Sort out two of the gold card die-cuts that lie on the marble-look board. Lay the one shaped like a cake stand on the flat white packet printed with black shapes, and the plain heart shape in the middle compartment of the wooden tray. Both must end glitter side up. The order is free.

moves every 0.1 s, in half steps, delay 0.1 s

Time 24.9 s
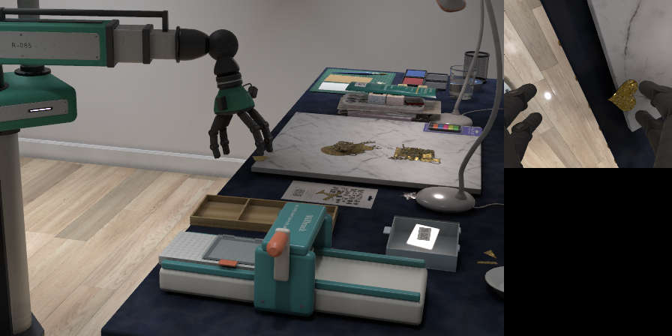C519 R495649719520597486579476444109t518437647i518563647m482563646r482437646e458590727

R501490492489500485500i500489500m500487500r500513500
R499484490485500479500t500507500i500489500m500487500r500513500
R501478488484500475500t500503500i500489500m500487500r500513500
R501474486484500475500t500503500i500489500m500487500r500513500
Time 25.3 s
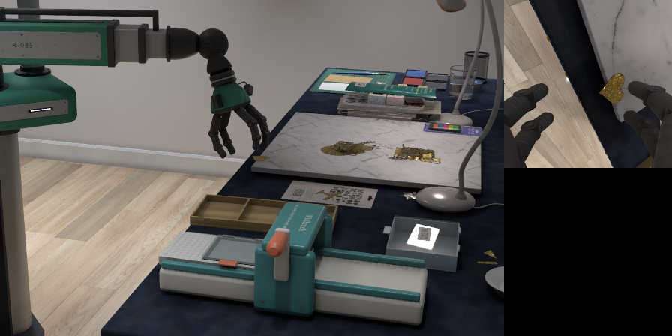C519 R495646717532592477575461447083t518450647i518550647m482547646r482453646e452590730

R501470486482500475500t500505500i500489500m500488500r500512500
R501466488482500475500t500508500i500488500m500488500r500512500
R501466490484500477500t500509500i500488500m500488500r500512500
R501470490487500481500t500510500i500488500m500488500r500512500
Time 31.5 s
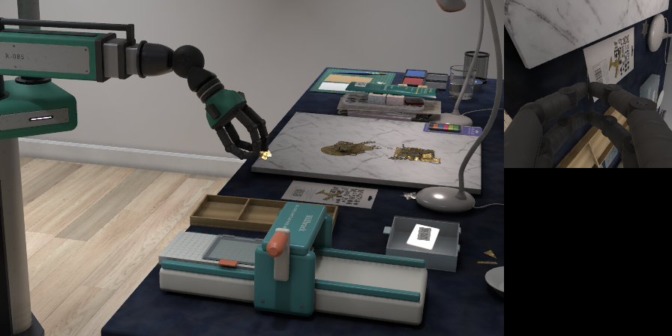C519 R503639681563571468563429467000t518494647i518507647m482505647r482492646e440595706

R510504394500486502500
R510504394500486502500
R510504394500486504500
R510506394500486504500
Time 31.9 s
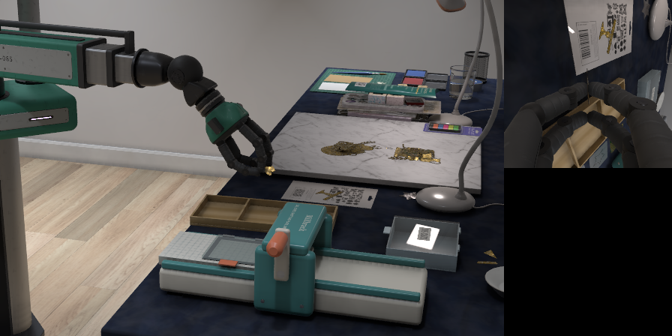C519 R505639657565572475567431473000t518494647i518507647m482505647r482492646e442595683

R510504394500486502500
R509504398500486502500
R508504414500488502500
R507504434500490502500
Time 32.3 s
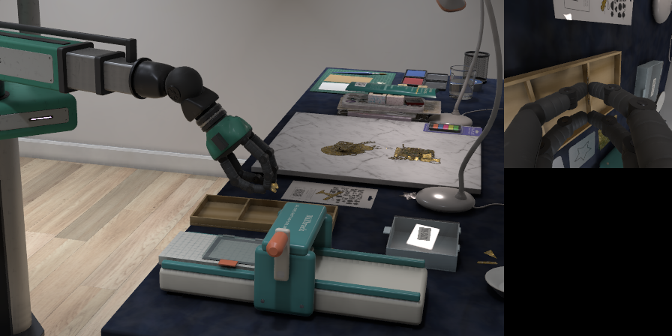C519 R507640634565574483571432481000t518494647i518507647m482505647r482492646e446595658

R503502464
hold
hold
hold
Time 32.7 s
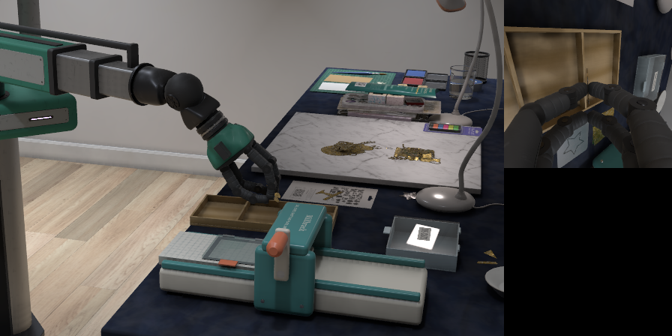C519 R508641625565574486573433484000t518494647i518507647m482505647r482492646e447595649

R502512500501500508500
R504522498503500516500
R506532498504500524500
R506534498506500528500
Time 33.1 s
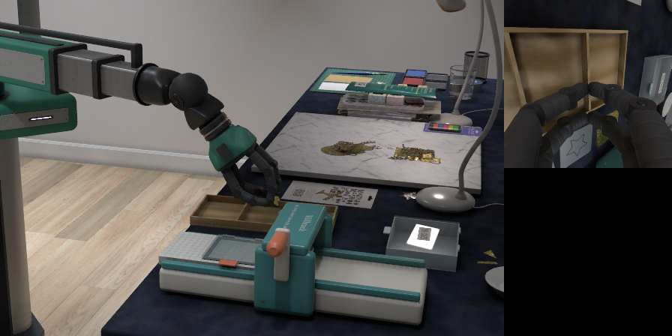C519 R508643625561578487577438483000t518494647i518507647m482505647r482492646e450595648

R506530498506500525500
R504522498505500520500
hold
hold
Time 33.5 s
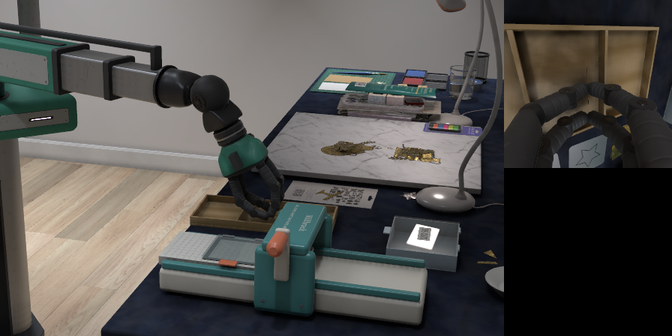C519 R509650625545589490586454481000t518494647i518507647m482505647r482492646e460595645

hold
hold
Rt500502499i500496498m500497499r500503499
R498498502t500501500i500499500m500499500r500501500
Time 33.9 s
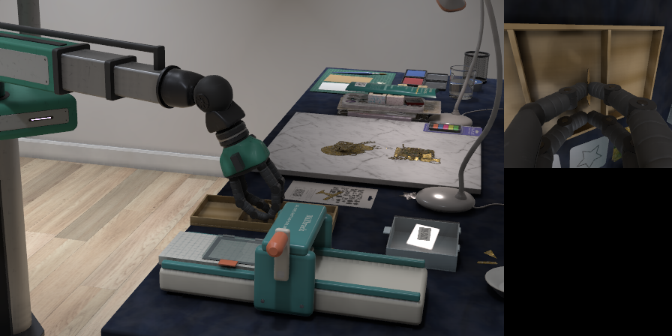C519 R509650625544589490587455481000t518494647i518507647m482505647r482492646e461595645

R496498502t500499500i500501500m500501500r500499500
R494496502498500496500t500498500i500502500m500502500r500498500
R488494501499500492500t500496500i500503500m500504500r500496500
R482490505499500488500t500495500i500505500m500505500r500495500
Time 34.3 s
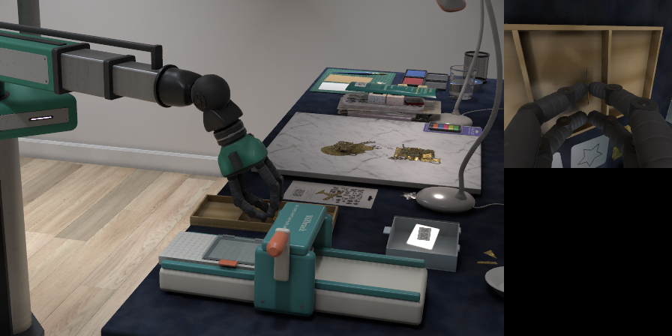C519 R508649625546588490586453481001t518492647i518508647m482507647r482491647e459595646

R478486504497500486500t500493500i500508500m500509500r500493500
R478484504495500486500r500495500
R486488503497500490500i500504500r500497500
Rm500502500
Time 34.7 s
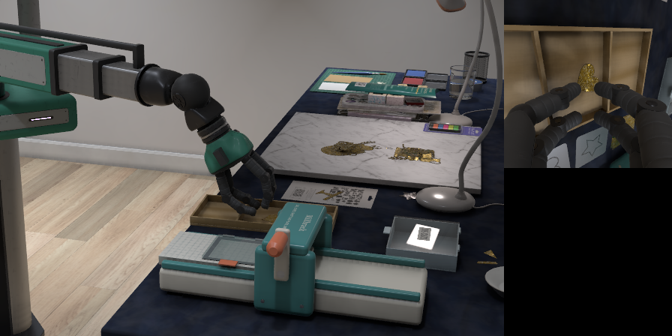C519 R503646626555583488581444483014t518485647i518516647m482515647r482484647e450595648

hold
hold
R500498500
R500490500e502490498
R500476500e502476498
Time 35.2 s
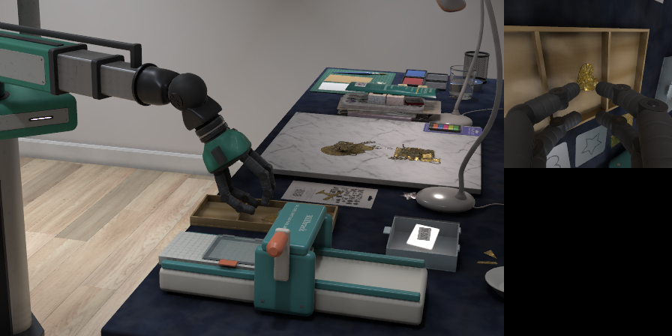C519 R503646626555582488581443482015t518484647i518516647m482516647r482484647e449595648

R500462500e500464500
R500450500e496458500
R500444500e494456502
R500446500e494456502
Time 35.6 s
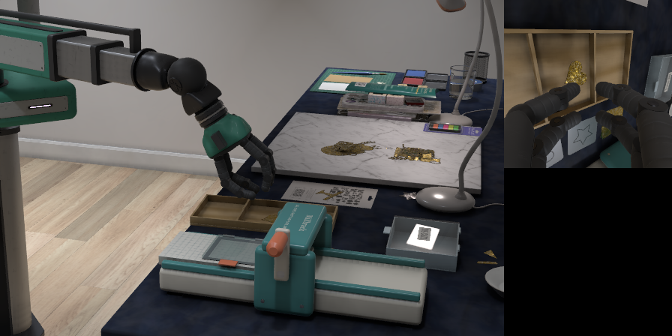C519 R503638626556582488580443483015t518484647i518516647m482516647r482484647e449588648

R500448500e498456500
R500450500e500458500
R500454500e502458498
R500466500e508460499
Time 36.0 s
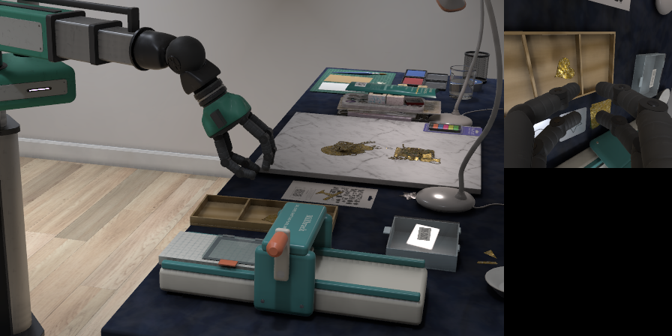C519 R503627626556582488580442483015t518484647i518516647m482516647r482484647e448578649

R500482500e506478498
hold
hold
hold
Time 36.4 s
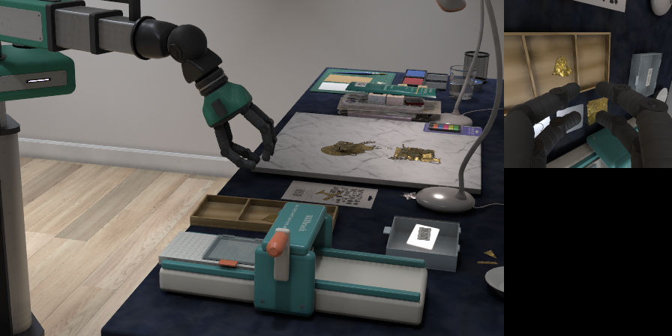C519 R503623626555582488581443482015t518484647i518516647m482516647r482484647e449572648

hold
hold
hold
hold
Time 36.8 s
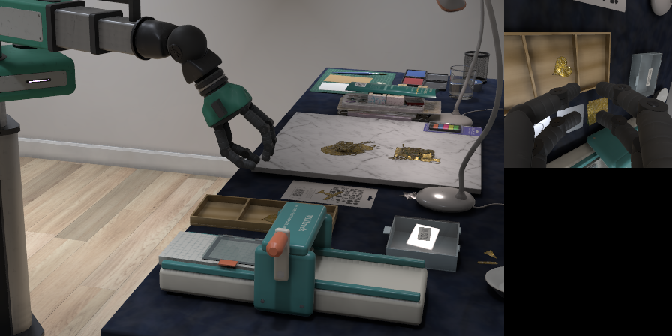C519 R503623626555582488581443482015t518484647i518516647m482516647r482484647e449573648

hold
hold
hold
hold
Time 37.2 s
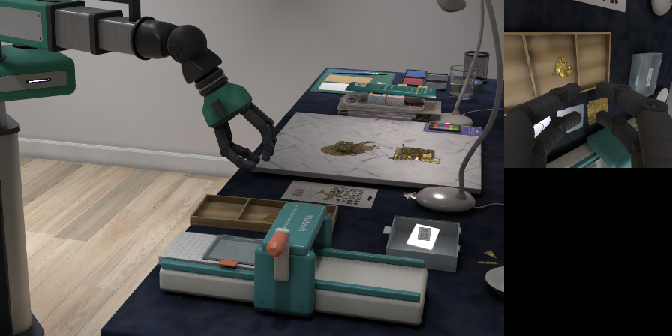C519 R503623626555582488581443482015t518484647i518516647m482516647r482484647e449573648

done
